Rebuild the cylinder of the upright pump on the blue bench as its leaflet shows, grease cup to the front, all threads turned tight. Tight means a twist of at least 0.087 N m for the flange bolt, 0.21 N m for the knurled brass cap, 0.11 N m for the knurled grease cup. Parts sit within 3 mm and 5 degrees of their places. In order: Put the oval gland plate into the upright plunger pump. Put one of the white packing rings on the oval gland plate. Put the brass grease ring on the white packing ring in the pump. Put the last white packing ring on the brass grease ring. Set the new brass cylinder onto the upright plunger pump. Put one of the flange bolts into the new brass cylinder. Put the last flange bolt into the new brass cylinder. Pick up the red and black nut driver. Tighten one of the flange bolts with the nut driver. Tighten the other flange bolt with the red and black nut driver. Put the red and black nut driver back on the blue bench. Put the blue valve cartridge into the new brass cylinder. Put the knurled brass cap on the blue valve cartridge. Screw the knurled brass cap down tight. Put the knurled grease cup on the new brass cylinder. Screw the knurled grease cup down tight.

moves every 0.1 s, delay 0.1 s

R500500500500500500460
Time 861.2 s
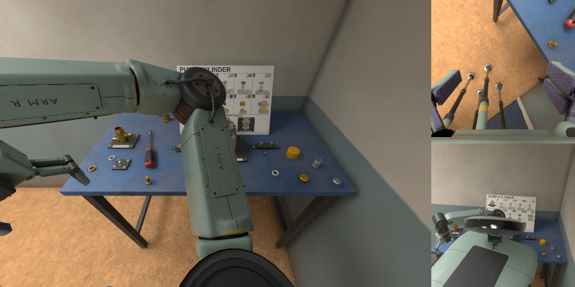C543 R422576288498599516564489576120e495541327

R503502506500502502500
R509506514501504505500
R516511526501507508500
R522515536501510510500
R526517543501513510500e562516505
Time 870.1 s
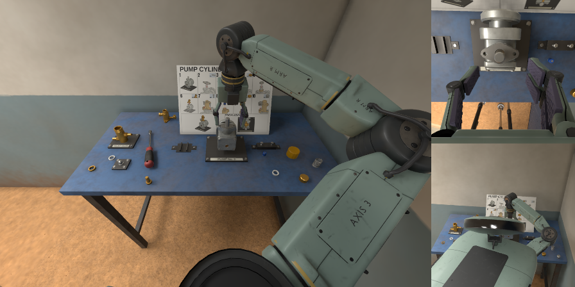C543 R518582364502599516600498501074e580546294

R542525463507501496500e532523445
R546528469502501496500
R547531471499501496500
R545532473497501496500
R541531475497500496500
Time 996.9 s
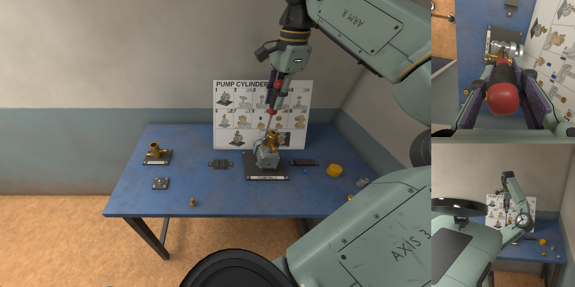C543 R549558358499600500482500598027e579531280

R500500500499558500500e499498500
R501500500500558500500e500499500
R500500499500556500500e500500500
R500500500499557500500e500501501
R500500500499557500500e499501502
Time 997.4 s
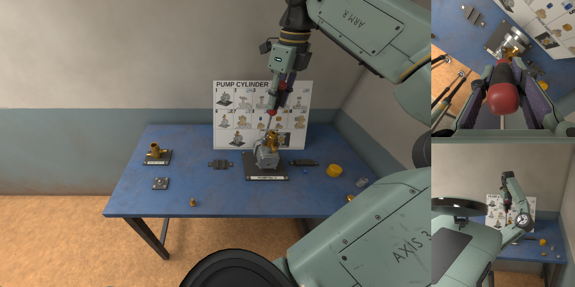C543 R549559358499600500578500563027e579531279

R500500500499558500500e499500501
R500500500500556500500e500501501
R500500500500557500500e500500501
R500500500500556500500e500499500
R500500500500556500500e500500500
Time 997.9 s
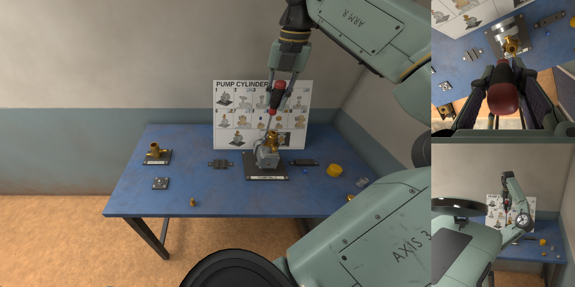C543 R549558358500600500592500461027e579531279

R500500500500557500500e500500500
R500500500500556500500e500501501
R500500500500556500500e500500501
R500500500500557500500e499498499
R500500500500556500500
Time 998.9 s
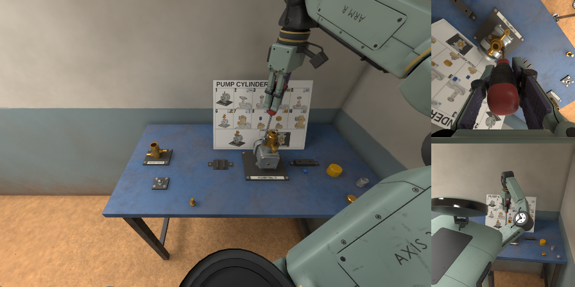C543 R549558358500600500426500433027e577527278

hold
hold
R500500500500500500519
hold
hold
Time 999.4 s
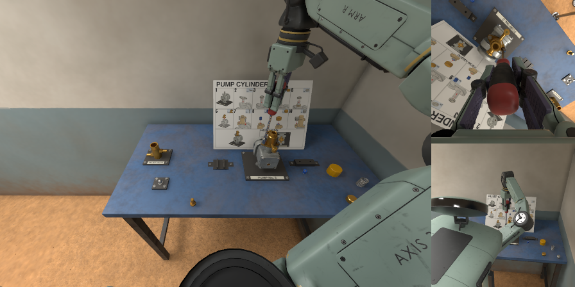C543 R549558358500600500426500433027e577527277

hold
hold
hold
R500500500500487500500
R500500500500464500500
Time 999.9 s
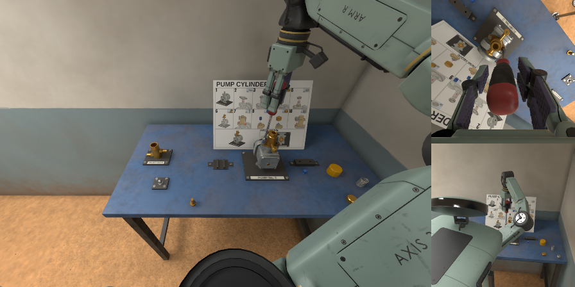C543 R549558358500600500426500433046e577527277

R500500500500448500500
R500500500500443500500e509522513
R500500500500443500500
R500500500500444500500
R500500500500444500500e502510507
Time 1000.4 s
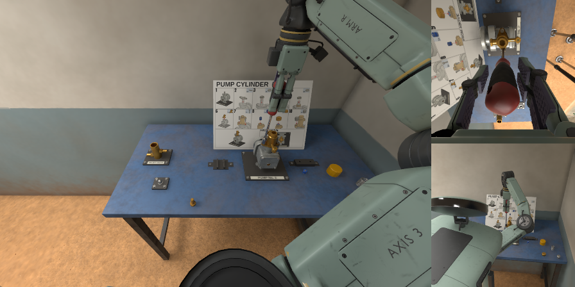C543 R549558358500600500505500400046e581537283

R500500500500444499500e500503502
R500500500500443499500e500500500
R499500500500442500500e500499500
R500500500500443500500e500500500
R500500500500444500500e500500500
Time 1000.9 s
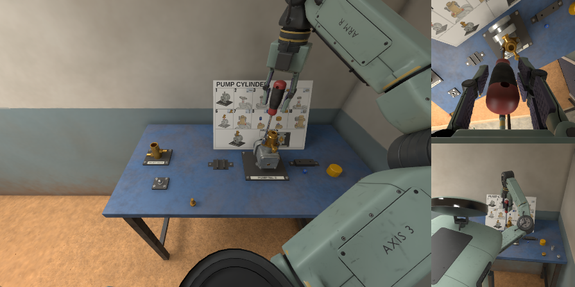C543 R549558358500600500590500457046e582539285

R500500500500443500500e500499500
R500500500500444500500e500499500
R500500500500443500500e499499500
R500500500500443500500e499499500
R500500500500443500500e500500500
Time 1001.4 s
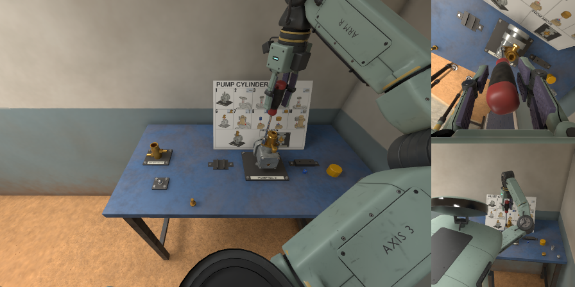C543 R549558358500600500581500558046e582539285

R500500500500444500500e500500500
R500500500500443500500e500499500
R500500500500444500500e500499500
R500500500500443500500e500500500
R500500500500442500500e500501500
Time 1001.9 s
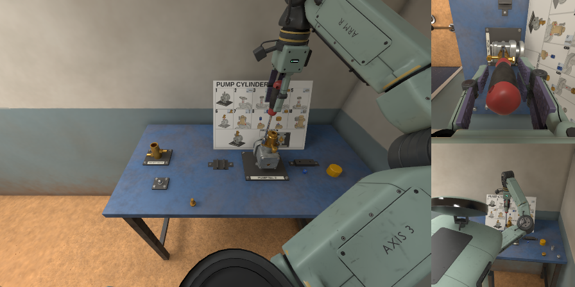C543 R549559358500600500488500599046e582539285

R500500500500442500500e499499501
R500500500500444500500e499498500
R500500500500444500500e500500500
R500500500500444500500e500501500
R500500500500457500476e500500500
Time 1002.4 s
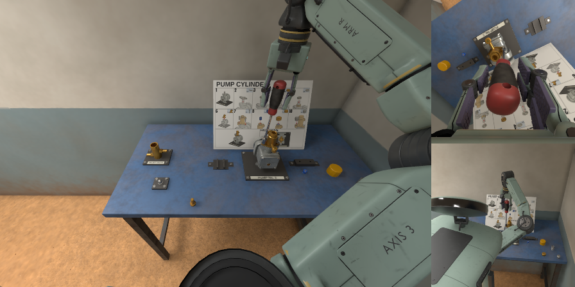C543 R549558358500600500411500545046e582539285

R500500500500479500500
hold
hold
hold
hold
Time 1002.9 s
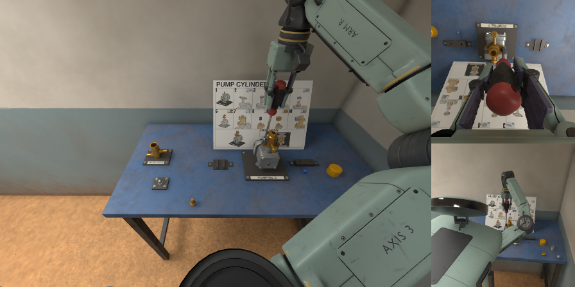C543 R549559358500600500400500497032e582539285

hold
hold
R500500500500512500500
R500500500500535500500
R500500500500551500500
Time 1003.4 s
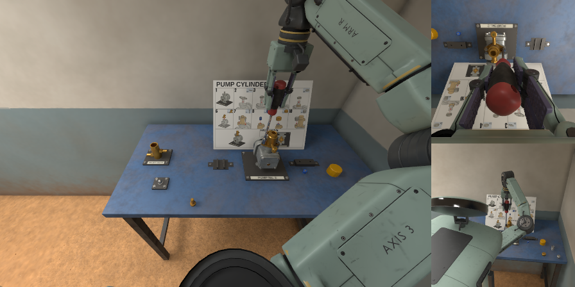C543 R549559358500600500400500504031e581538284

R500500500500556500500e493480487
R500500500500556499500
R500500500500557499500e496491495
R501500500500556500500e502504502
R501500500500557500500e500501501
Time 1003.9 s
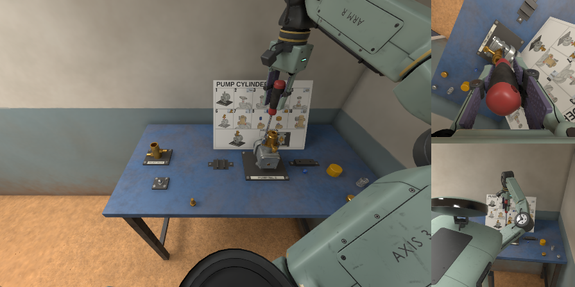C543 R549558358500600500452500588031e579530279

R501500500500558500500e500500500
R500500500500557499500e500499500
R500500500499555499500e499498500
R500500500499556500500e499499500
R500500499500558500500e500499500
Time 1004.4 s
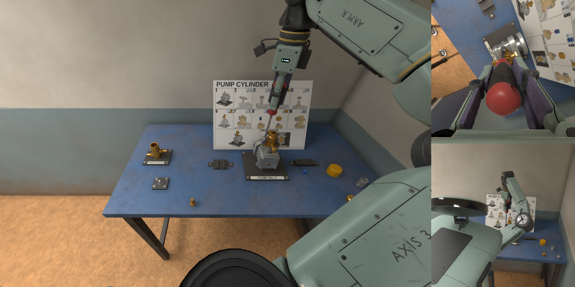C543 R549559358500600500544500590031e579531280

R500500499500556500500e500501501
R500500500499556500500e500501501
R500500500499556500500e499499501
R500500500499556500500e500501502
R500500500500557500500e500501501
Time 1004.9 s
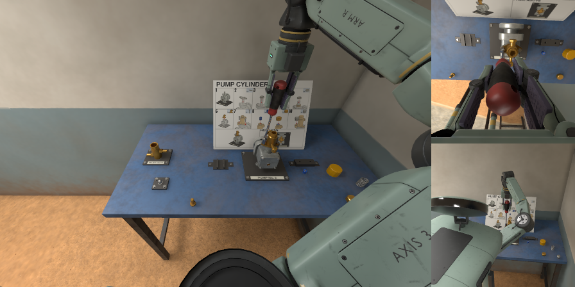C543 R549559358500600500600500493031e579531279

R500500500500557500500e499499500
R500500500500556500500e500500500
R500500500500556500500e500500500
R500500500500557500500e500501501
R500500500500557500500e500501500
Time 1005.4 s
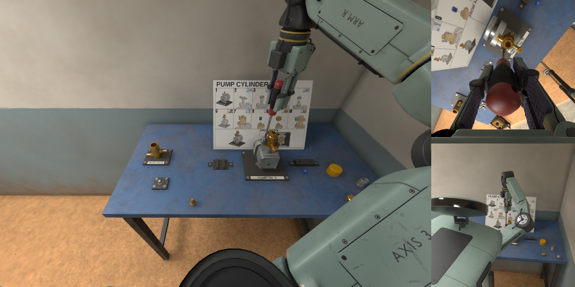C543 R549558358500600500542500409031e579531279

R500500500500556500500e499498499
R500500500500556500500
R500500500500557500500e495488493
R500500500500544500500e498495497
R500500500500521500500
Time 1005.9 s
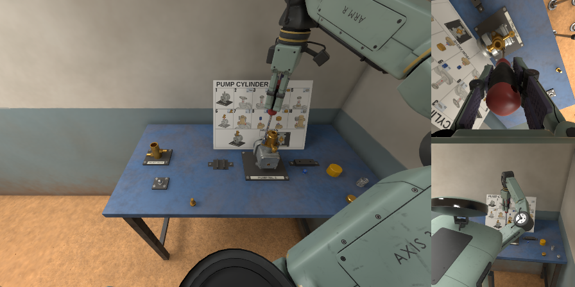C543 R549559358500600500440500420031e578528278

hold
hold
R500500500500500500515
hold
hold
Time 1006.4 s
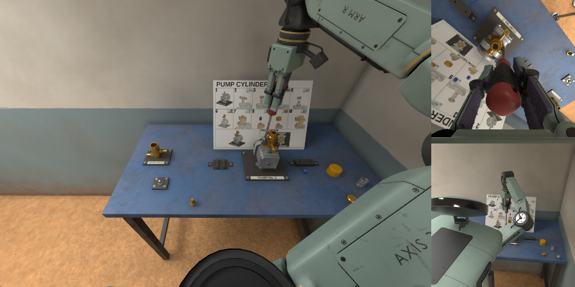C543 R549559358500600500426500433031e577528278

hold
hold
hold
R500500500500496500500
R500500500500476500500
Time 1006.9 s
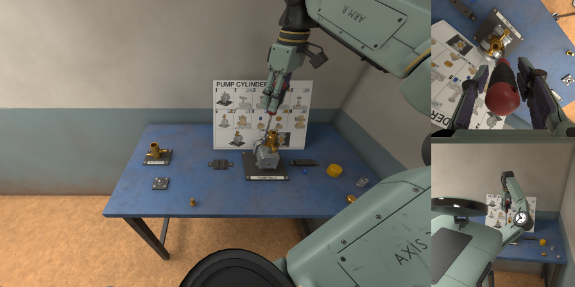C543 R549559358500600500426500433046e577528278

R500500500500455500500
R500500500500444500500
R500500501500443500500e507521513
R500500500500444500500
R500501500500444500500
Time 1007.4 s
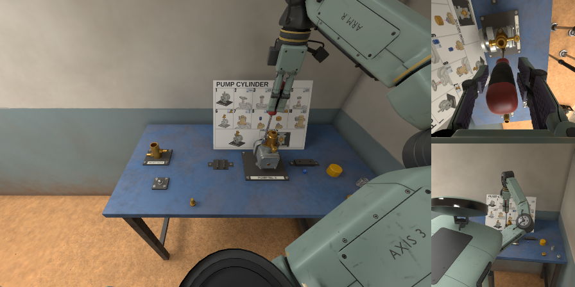C543 R549558358500600500485500401046e581535282

R500500500500443500500e502507505
R500500500500444500500e500500500
R500500500500443499500e500499498
R500500500500444500500e499498500
R500500500500444500500e500499500
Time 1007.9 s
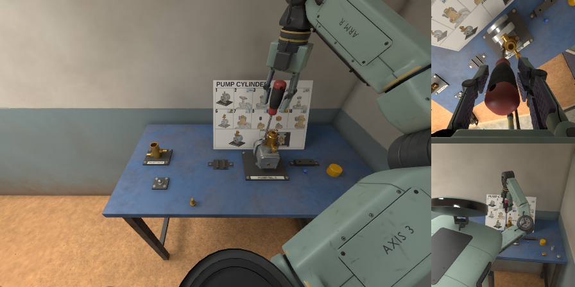C543 R549558358500600500585500448046e582539285

R500500500500442500500e500500500
R500500500500443500500e500500500
R500500500500443500500e500500500
R500500500500444500500e500500499
R500500500500443500500e500499499
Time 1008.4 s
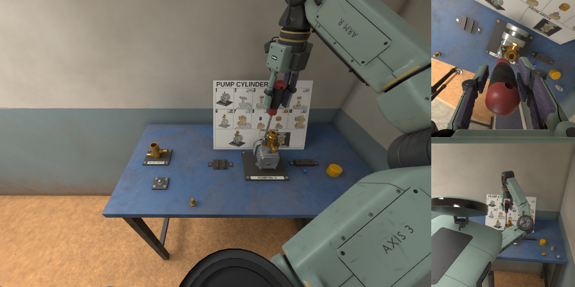C543 R549559358500600500587500550046e582539285

R500500500500443500500e500499499
R500500500500444500500e500500500
R500500500500443500500e500500500
R500500500500443500500e500500500
R500500500500443500500e500500500
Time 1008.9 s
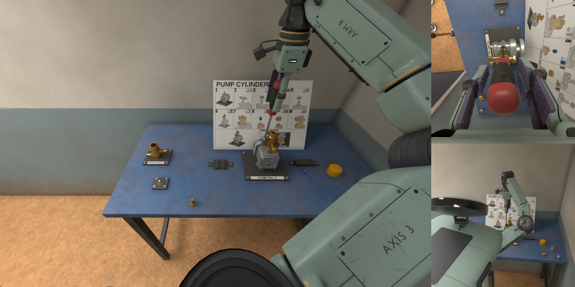C543 R549559358500600500498500600046e582539285

R500500500500444500500e500500500
R500500500500444500500e499499500
R500500500500443500500e500500499
R500500500500444500500e500500500
R500500500500448500476e500500501
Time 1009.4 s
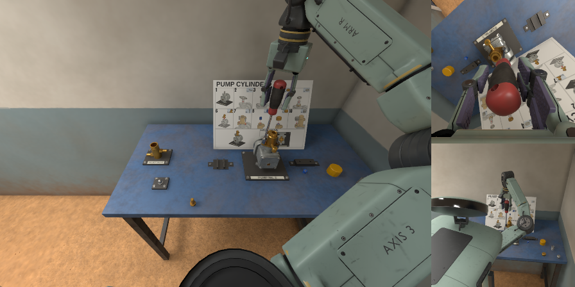C543 R549558358500600500411500545046e582539284

R500500500500467500500
R500500500500488500500
hold
hold
hold
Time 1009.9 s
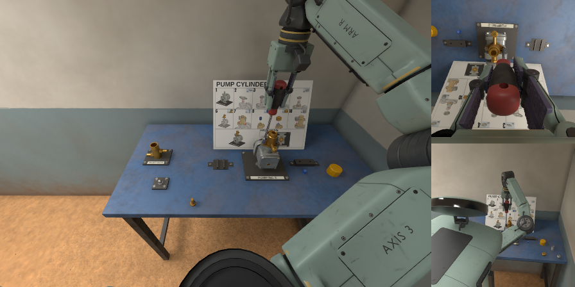C543 R549558358500600500400500496031e582539285

hold
hold
R500500500500504500500
R500500500500524500500
R500500500500545500500e495483490
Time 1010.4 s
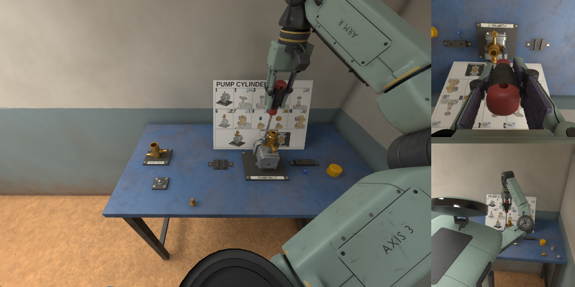C543 R549558358500600500400500499030e582539285

R500500500500554500500
R500500500500556500500
R500500500500557500500e495488494
R500500500500556500500e498496498
R500500500500557500500e500500501
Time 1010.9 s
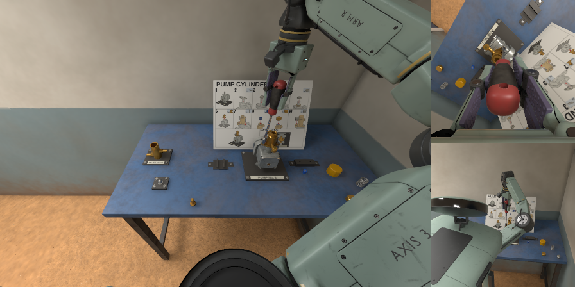C543 R549558358500600500434500575030e579531280

R500500500500556500500e501502501
R500500500500556500500e499498499
R500500500500557500500e500500500
R500500500500557500500e500498499
R500500500500557500500e500499500
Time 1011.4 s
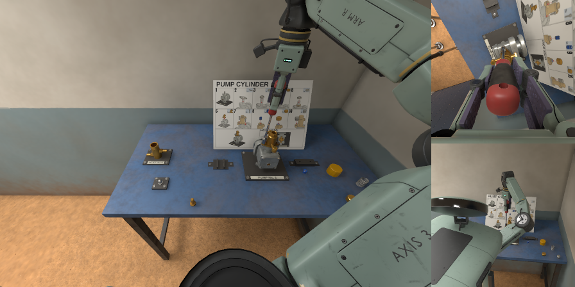C543 R549558358500600500544500590030e579531279

R500500500500557500500e501503502
R500500500500557500500e499500500
R500500500500557500500e500500500
R500500500500557500500e501502502
R500500500500556500500e499498501
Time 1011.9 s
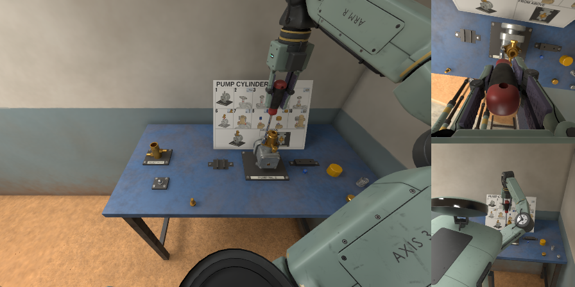C543 R549558358500600500600500503030e579531279

R500500500500557500500e500500500
R500500500500557500500e499498499
R500500500500556500500e499499500
R500500500500556500500e501503502
R500500500500556500500e500499500
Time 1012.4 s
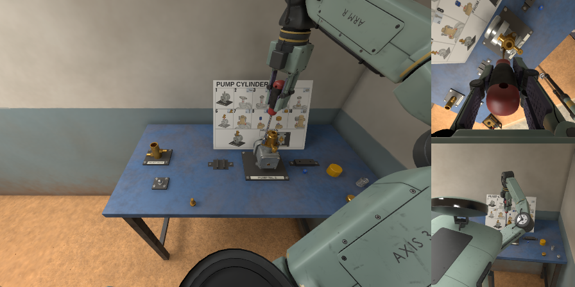C543 R549558358500600501551500414030e579531279

R500500500500557500500e500500501
R500500500500556500500
R500500500500556500500e494488494
R500500500500553500500e496492496
R500500500500533500500
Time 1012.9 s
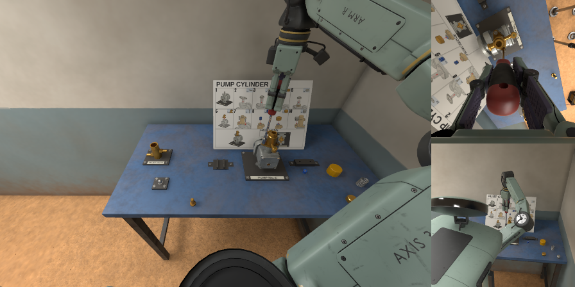C543 R549559358500600500449500414030e578528278

R501500500500511500500
hold
hold
R500500500500500500516
hold
hold
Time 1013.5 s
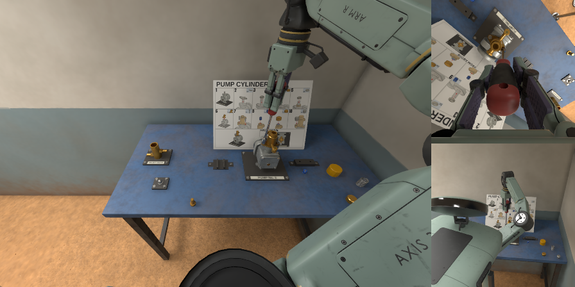C543 R549559358500600500426500433030e577527277

hold
hold
hold
hold
hold
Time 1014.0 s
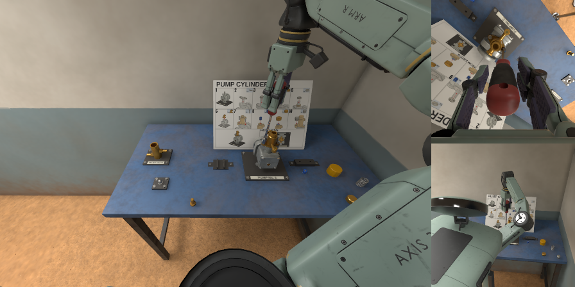C543 R549559358500600500426500433046e577527277

R500500500500496500500
R500500500500476500500
R500500500500455500500
R500500500500447500500e508520512
R500500500500444500500
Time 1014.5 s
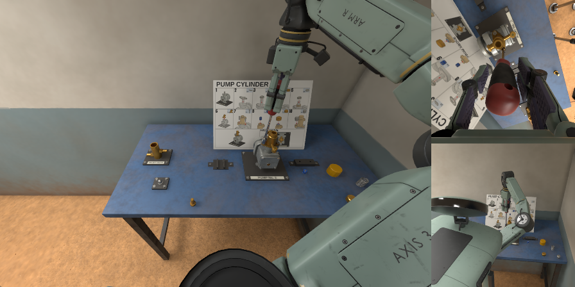C543 R549558358500600500463500407046e579531279

R500500500500443500500
R500500500500445500500
R500501500500444499500e502508506
R500501500500445499500e500501501
R499500500500445500500e499498501
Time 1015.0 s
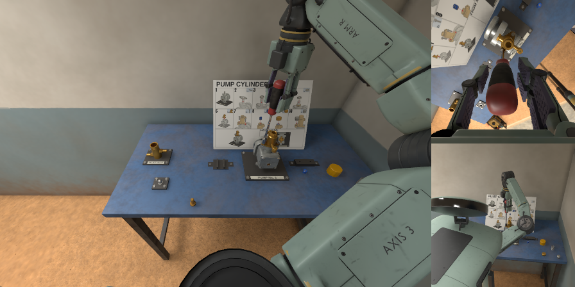C543 R549559358500600500563500423046e582539285

R500499500500444500500e500499500
R500500500500444500500e500499500
R500500500500445500500e500500500
R500500500500445500500e499499500
R500500500500443500500e499499500
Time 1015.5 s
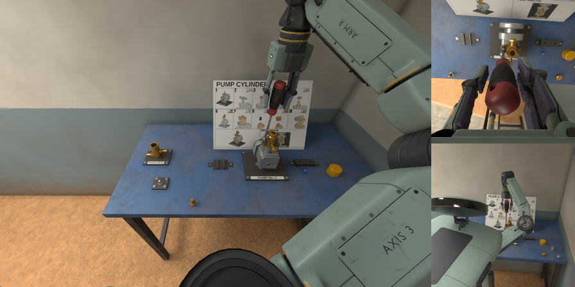C543 R549559358500600500599500516046e582539285

R500500500500444500500e500499500
R500500500500445500500e500500500
R500500500500445500500e500500500
R500500500500443500500e500500500
R500500500500444500500e500499500
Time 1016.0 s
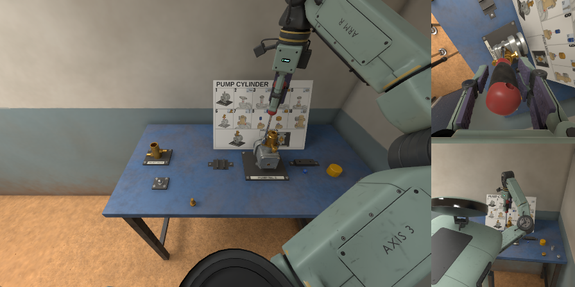C543 R549558358500600500533500594046e582539285

R500500500500445500500e499498500
R500500500500443500500e499499500
R500500500500444500500e500500500
R500500500500445500500e500500501
R500500500500445500500e500500500
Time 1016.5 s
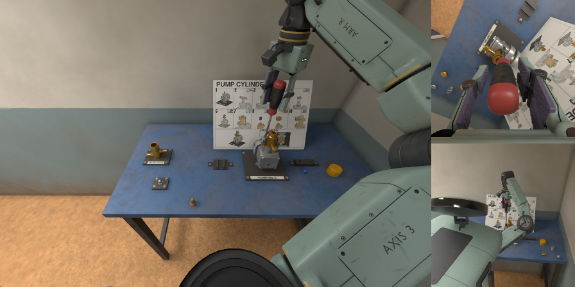C543 R549558358500600500434500575046e581539284

R500500500500445500500e500500500
R500500500500447500476e500500500
R500500500500467500500
hold
R500500500500498500500
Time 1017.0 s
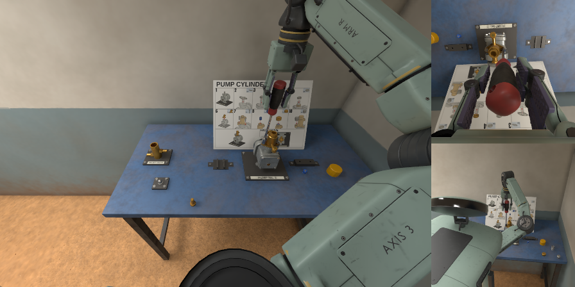C543 R549558358500600500400500504038e582539285

hold
hold
hold
hold
R500500500500504500500
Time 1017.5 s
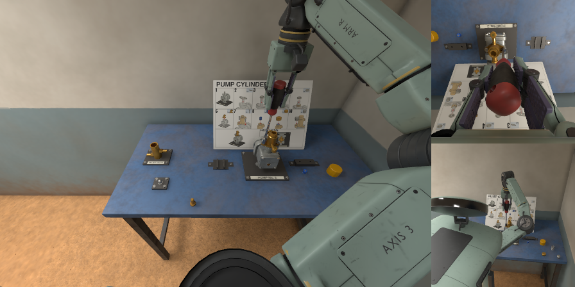C543 R549558358500600500400500503031e582539285

R500500500500524500500
R500500500500544500500
R500500500500554500500e494481488
R500500500500554500500
R500500500500555500500e495488493
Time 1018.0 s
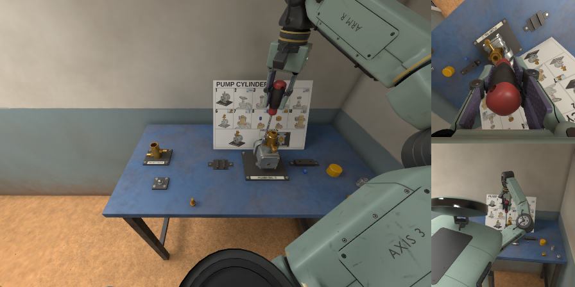C543 R549558358500600500422500563031e580534282

R500500500500556500500e497493497
R500500500500554500500e500499500
R500500500500555500500e500500500
R500500500500555500500e500500501
R500500500500555500500e500501501
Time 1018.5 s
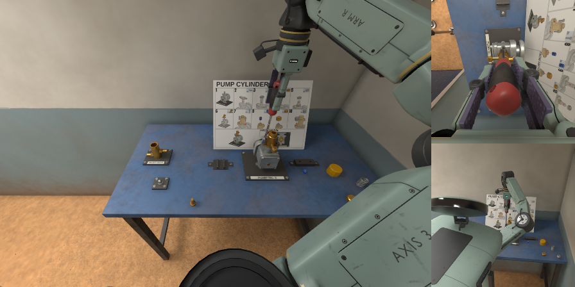C543 R549558358500600500516500599031e579531279

R500500500499554500500e499499500
R500500500499556500500e500501501
R500500500500555500500e500499500
R500500500500554500500e500500500
R500500500499555500500e500501501
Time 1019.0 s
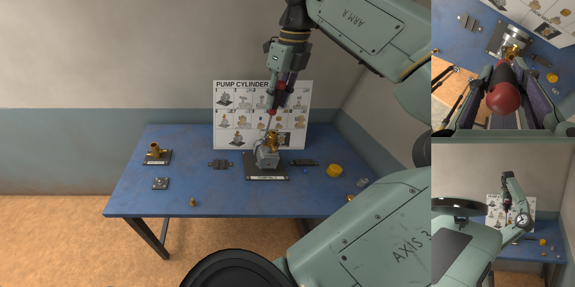C543 R549559358500600500593500536031e579531279

R500500500499554500500e499499500
R500500500500554500500e500501501
R500500499500555500500e500500500
R500500500500556500500e500500500
R500500500500555500500e500501501
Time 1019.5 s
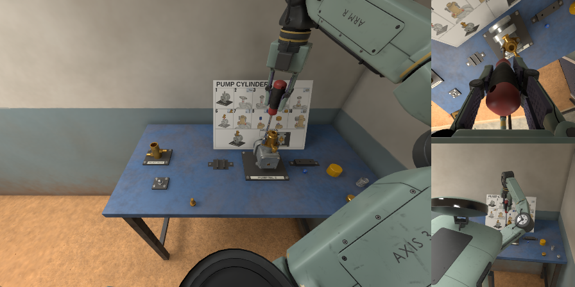C543 R549558358500600501579501438031e579531279

R500500500499555500500e499499500
R500500500500553500500e500500501
R500500500500546500500e500499500
R500500500500538500500e500501501
R500500500500534500500e501503502
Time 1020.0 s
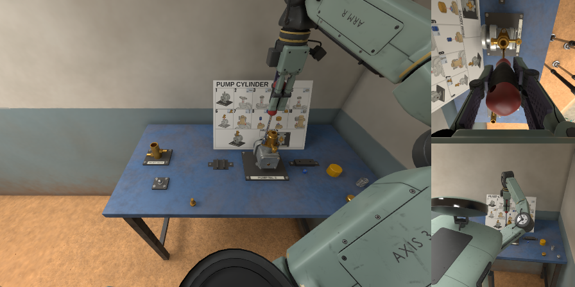C543 R549559358500600500496500400031e579531279

R500500500500532500500
R500500500500533500500
R500500500500533500500
R500500500500533500500e497494497
R500500500500531500500e500500500
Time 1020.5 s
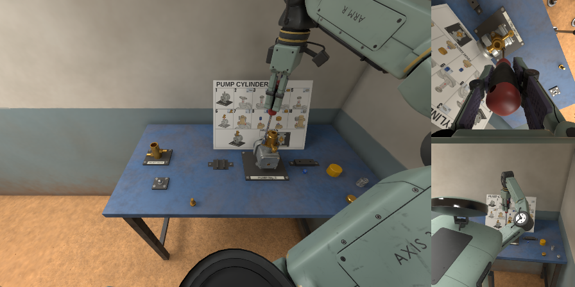C543 R549558358500600500439500421031e578528278

R500500500500520500500
R500500500500507500500
hold
hold
R501500500500496500500
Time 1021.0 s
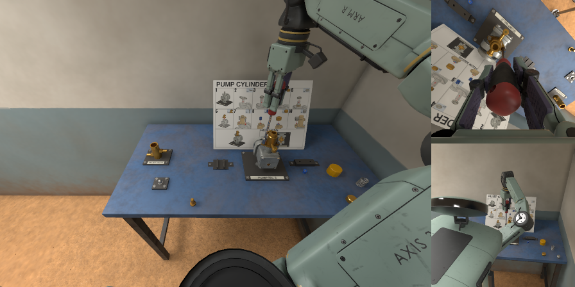C543 R549558358500600500422500437031e577528278

R500500500500493500516
R500500500500495500500
R500500500500498500500
hold
hold
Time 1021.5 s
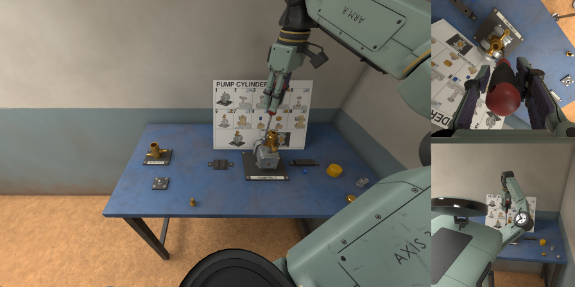C543 R549558358500600500427500432045e578528278

hold
R500500500500496500500
R500500500500477500500
R500500500500457500500
R500500500500447500500
